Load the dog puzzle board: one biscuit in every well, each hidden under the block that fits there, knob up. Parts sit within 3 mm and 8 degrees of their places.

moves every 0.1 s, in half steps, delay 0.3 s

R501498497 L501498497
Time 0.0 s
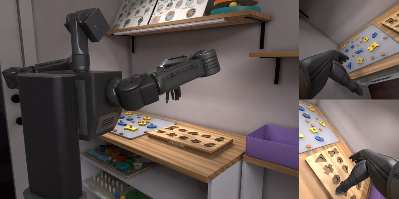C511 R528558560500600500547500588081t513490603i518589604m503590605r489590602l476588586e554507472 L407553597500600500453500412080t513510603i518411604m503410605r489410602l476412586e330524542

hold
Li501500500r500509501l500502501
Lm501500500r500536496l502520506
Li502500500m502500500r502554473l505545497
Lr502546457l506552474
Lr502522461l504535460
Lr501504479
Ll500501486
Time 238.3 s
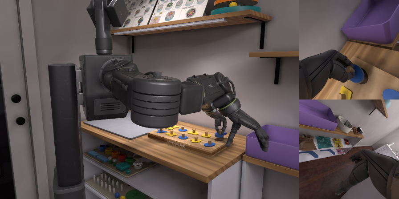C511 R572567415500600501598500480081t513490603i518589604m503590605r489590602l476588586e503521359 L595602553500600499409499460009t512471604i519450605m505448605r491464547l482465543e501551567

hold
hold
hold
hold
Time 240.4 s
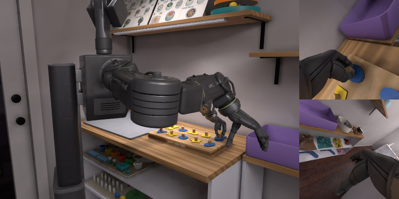C511 R572567415500600501598500480081t513490603i518589604m503590605r489590602l476588586e503521359 L595607553500600500408500460009t511471604i519450605m505448605r491464547l482465543e501553566

hold
hold
hold
Lt502493498i499504498m500504498
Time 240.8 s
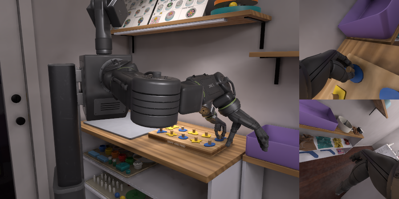C511 R572567415500600501598500480081t513490603i518589604m503590605r489590602l476588586e503521359 L595608553500600500408500460009t511471604i519451605m505449605r491464547l482465543e501553565

Lt501498499i500501499m500501499
Lt500501500i500499500m500499500
Li500499500m500498500
Lt500502500i500498500m500498500
Lt500502500i500497500m500497500
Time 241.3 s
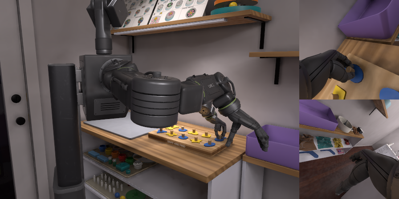C511 R572567415500600501598500480081t513490603i518589604m503590605r489590602l476588586e503521359 L595609553500600500408500460010t512472604i520450605m505448604r491464547l482465543e501553565

Lt500503500i500496500m500497500
Li500496500r500500501l500500501
L496496501t501503500i500496500l500501503
L496484501t501508500i500492500m500493500r500502505
L496466501t501511500i500490500m500491500r500501503l501501505
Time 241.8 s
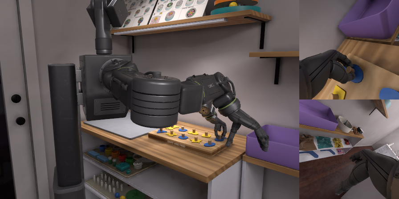C511 R572567415500600501598500480081t513490603i518589604m503590605r489590602l476588586e503521359 L595609553500600500408500460017t511475604i520446605m505445605r491464547l482465543e501553565

L493442503r500503504l500500503
L483424511r500502503
L456418530r500501503l500500501
L427424548l500500501
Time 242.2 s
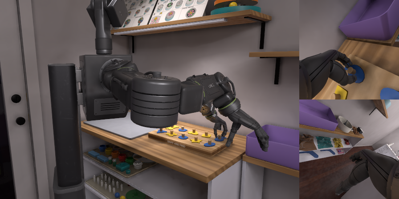C511 R572567415500600501598500480081t513490603i518589604m503590605r489590602l476588586e503521359 L595606553500600500408500460033t512483604i520437605m505437605r491465551l482467547e501552566

L398440568e417484601
L383456578r500499501
L379468580l501500501
L384476576
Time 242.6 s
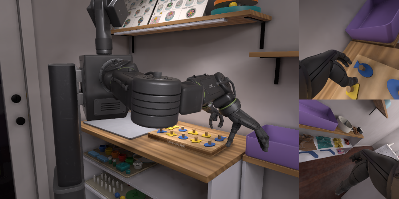C511 R572567415500600501598500480081t513490603i518589604m503590605r489590602l476588586e503521359 L588593558500600501408501460039t512487604i520435605m505435605r491467554l481466549e497549575

L397480566
L414482555l500501500
L435488543
L454490531l500501500
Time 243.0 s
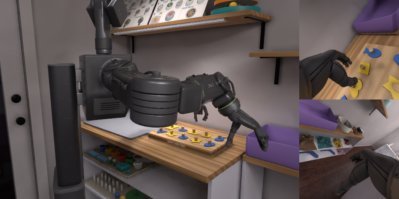C511 R572567415500600501598500480081t513490603i518589604m503590605r489590602l476588586e503521359 L569588570501600501408501460040t513487604i520435605m505435605r492466555l482466549e480547590

L471496518
hold
L493498503
hold
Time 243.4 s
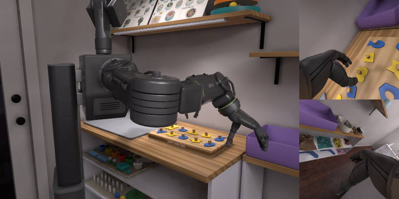C511 R572567415500600501598500480081t513490603i518589604m503590605r489590602l476588586e503521359 L559586577500600500408500460040t513487604i520435605m505435605r492466555l482467550e468545597

hold
hold
hold
hold
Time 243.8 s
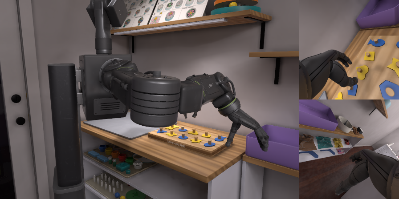C511 R572567415500600501598500480081t513490603i518589604m503590605r489590602l476588586e503521359 L558586577500600500408500460040t513487604i520435605m505435605r492466555l482467550e466544598

hold
hold
hold
hold
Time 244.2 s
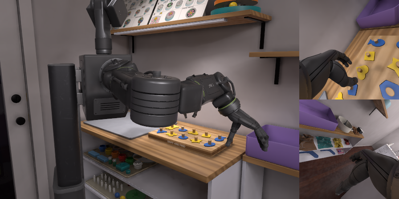C511 R572567415500600501598500480081t513490603i518589604m503590605r489590602l476588586e503521359 L558586578500600500408500460040t513487604i520435605m505435605r492466555l482467550e466544598

hold
hold
hold
hold
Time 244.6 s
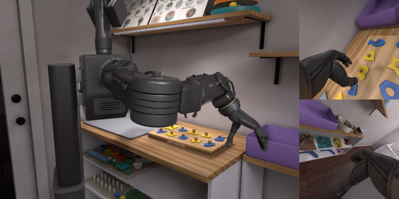C511 R572567415500600501598500480081t513490603i518589604m503590605r489590602l476588586e503521359 L558586578500600500408500460040t513487604i520435605m505435605r492466555l482467550e466544598

done
